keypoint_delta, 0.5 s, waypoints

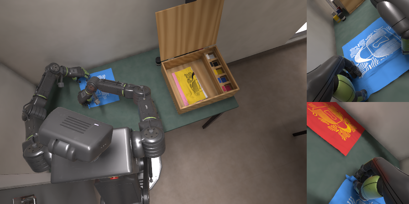R -456 1180 401, 0 100 1, -93 0 -36, 0, tips 18 48 120, 21 59 125, 5 38 120, -12 48 122, -28 49 109. L -511 1179 564, 1 100 0, -95 0 -32, 35, tips 15 -20 124, 21 -68 126, 4 -72 125, -13 -66 122, -28 -69 109. Base. Camera 1194, -3 95 32, 100 3 0

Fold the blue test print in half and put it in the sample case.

R500502500500499499500499499t501520489i499483493m500500500r500500500l500500500 L499505499513499504486500495t501485497i500511498m500503499r500503500l501504500 B500500500
